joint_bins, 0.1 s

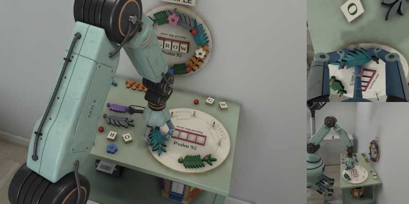R joints 14 24 118 4 28 1, 389 -104 27, 0 0 -100, 95 -32 0, 53, tips 0 -34 146, 31 18 146, -29 17 146. Torso joints 231. Base. Camera -280 -272 812, 72 19 -67, 29 -96 4

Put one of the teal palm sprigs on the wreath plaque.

128 128 128 128 128 128 102 128 127 128 130 129 128 126 129 128 128 128 128 128
